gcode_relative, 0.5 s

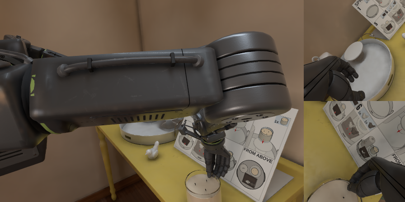R 521 -139 90, -32 -12 -94, 88 32 -34, 0, tips 13 36 104, 16 45 105, 4 48 106, -10 42 102, -23 44 92. L 436 420 197, 0 0 -100, -98 17 0, 28, tips 12 -19 105, 18 -60 105, 3 -59 105, -11 -60 102, -23 -62 92. Base. Camera 139 -509 517, 46 83 -32, 86 -51 -10

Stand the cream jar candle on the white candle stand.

T1 G91 G1 X-41.8 Y-0.4 Z77.4 A0.1 B0.1 C0.0 S0.0
T1 M100 (thumb) -0.2 -0.9 1.0
T1 M100 (middle) -0.2 -1.5 -1.1
T2 G91 G1 X-0.7 Y0.2 Z0.7 A0.0 B0.0 C0.0 S28.3
